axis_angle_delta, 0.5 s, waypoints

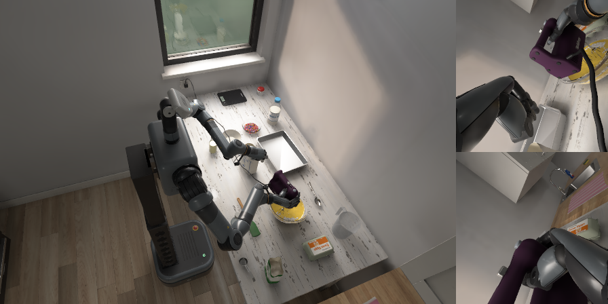R 644 -239 243, 95 30 3, 30 -95 -6, 27, tips 16 18 124, 25 63 123, 6 59 124, -16 80 120. L 565 28 235, 49 14 -86, -77 54 -35, 0, tips 23 -43 81, 23 -47 124, 6 -44 75, -13 -41 67. Base. Camera -47 -807 1552, 26 57 -78, 94 -35 6

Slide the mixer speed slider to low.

right position: 2.9 -2.1 0.2; rotation: 0.76 0.63 0.17 1.0; gripper: 1.2; thumb: 0.9 3.3 -0.7; index: -0.2 -2.1 -0.7; middle: 0.0 -0.3 -0.1; ring: -0.3 -0.6 0.0
left position: -0.1 0.0 0.1; rotation: -0.19 -0.98 0.02 0.1; thumb: 0.0 -0.1 0.0; index: 0.0 -0.2 0.1; middle: 0.0 0.0 0.0; ring: 0.1 0.0 0.1
base: 0.0 0.0 0.0
